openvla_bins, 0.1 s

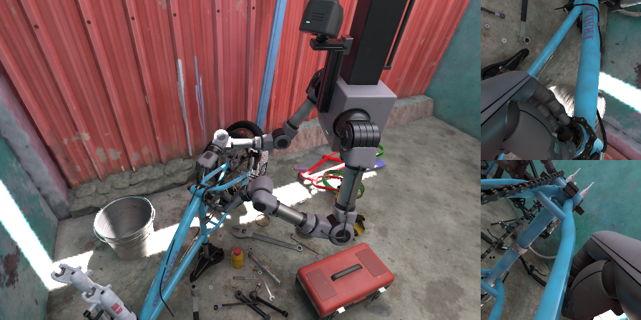R -173 97 1277, -27 91 31, -38 20 -91, 0, tips 14 39 123, 21 49 125, 5 49 124, -11 41 60, -27 38 55. L -117 150 1065, -90 -29 34, 19 -94 -29, 20, tips 15 -29 124, 22 -65 125, 5 -63 124, -11 -40 66, -27 -37 60. Base. Camera 1335, 1 -77 -64

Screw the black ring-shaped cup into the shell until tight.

128 128 128 128 128 128 1 128 128 128 128 128 128 128 128 128 128 128 128 128 128 128 128 128 128 128 128 128 63 128 128 128 128 128 128 128 127 128 128 128 128 128 128 128 128 128 128
